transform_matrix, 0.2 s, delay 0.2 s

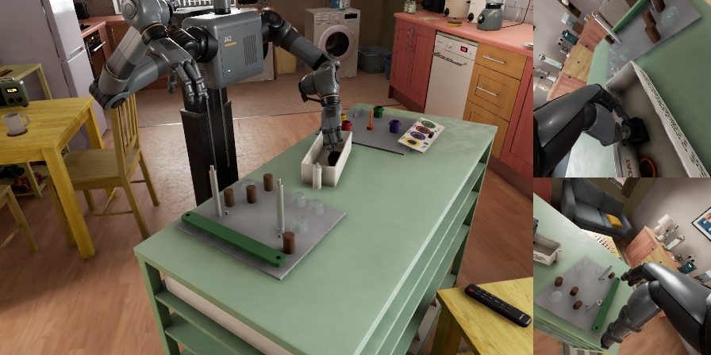R 374 -478 1227, 0 0 -100, 100 0 0, 96, tips 17 -13 122, 29 106 123, 6 107 125, -18 107 121. L 552 -35 945, 13 18 -97, -51 86 9, 0, tips 17 -35 124, 24 -58 125, 6 -44 67, -13 -42 60. Base. Camera 1159 -1085 1512, -57 66 -49, 77 63 -5
right matrix: 0.000 1.000 0.000 0.374 1.000 0.000 0.001 -0.478 0.001 0.000 -1.000 1.227; gripper: 0.096; thumb: 0.017 -0.013 0.122; index: 0.029 0.106 0.123; middle: 0.006 0.107 0.125; ring: -0.018 0.107 0.121
left matrix: -0.852 -0.506 0.135 0.552 -0.482 0.858 0.179 -0.035 -0.206 0.087 -0.975 0.945; gripper: 0.000; thumb: 0.017 -0.035 0.124; index: 0.024 -0.058 0.125; middle: 0.006 -0.044 0.067; ring: -0.013 -0.042 0.060
base: 0.000 0.000 0.000

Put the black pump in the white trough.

right matrix: 0.000 1.000 0.000 0.374 1.000 0.000 0.000 -0.477 0.000 0.000 -1.000 1.227
left matrix: -0.827 -0.542 0.149 0.553 -0.516 0.838 0.179 -0.033 -0.221 0.071 -0.973 0.944; thumb: 0.019 -0.041 0.122; index: 0.024 -0.052 0.123
